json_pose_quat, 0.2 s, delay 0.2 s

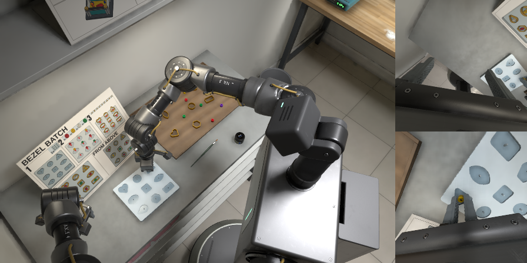R 520 -154 29, 0 1 -100, -34 94 1, 13. L 602 193 191, 0 0 -100, 0 -100 0, 110. Base. Camera 223 358 1267, 11 -51 -86, -96 -27 4
{"right": {"position": [0.520, -0.154, 0.029], "rotation": [0.001, 0.174, -0.985, -0.003], "gripper": 0.013}, "left": {"position": [0.602, 0.193, 0.191], "rotation": [0.000, 1.000, 0.000, 0.000], "gripper": 0.110}, "base": [0.000, 0.000, 0.000]}

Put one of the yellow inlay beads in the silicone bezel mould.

{"right": {"position": [0.520, -0.154, 0.027], "gripper": 0.028}, "left": {"position": [0.603, 0.193, 0.190]}}
